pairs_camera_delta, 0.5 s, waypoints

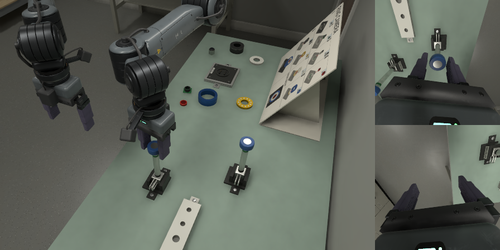R -287 -17 734, 0 70 72, 92 28 -26, 94. L -78 54 712, 0 70 72, -83 -41 39, 45. Base. Camera 1563, 0 -70 -72

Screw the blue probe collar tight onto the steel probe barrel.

R: position x=+0 y=+0 z=+0 | L: position x=+0 y=+0 z=+0 rotation rx=+0.1 ry=-10.8 rz=-11.0 grip=-22 | base forward=+0 left=+0 turn_left=+0.0
